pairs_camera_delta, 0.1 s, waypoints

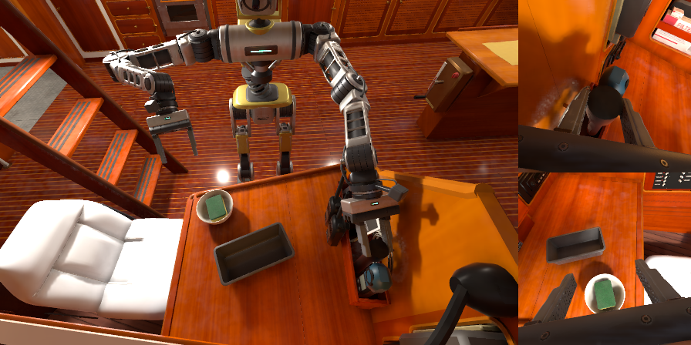R -233 -49 683, 24 96 11, -96 26 -14, 80. L 269 173 531, 18 98 0, -98 18 -8, 42. Camera 1617, -4 -59 -81

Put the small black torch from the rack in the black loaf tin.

R: position x=+0 y=+0 z=+0 | L: position x=-1 y=+0 z=+0 rotation rx=+0.0 ry=+0.2 rz=+0.8 grip=-10
